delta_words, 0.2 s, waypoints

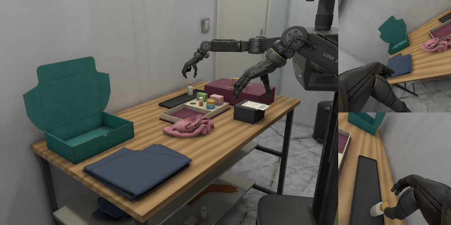R 116 449 1749, 0 100 -1, -100 0 -9, 38, tips 13 14 104, 20 65 106, 5 65 106, -9 34 56, -18 33 50. L 252 288 869, 0 100 0, 98 0 -20, 81, tips 13 10 103, 18 -89 104, 3 -90 105, -11 -90 102, -24 -88 86. Base. Camera 1376, -1 36 93, 100 3 0

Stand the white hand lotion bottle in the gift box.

R left 2 down 4 away 6 cw 1 open 1t500499500m500500500l500500500 L right 0 B500500500
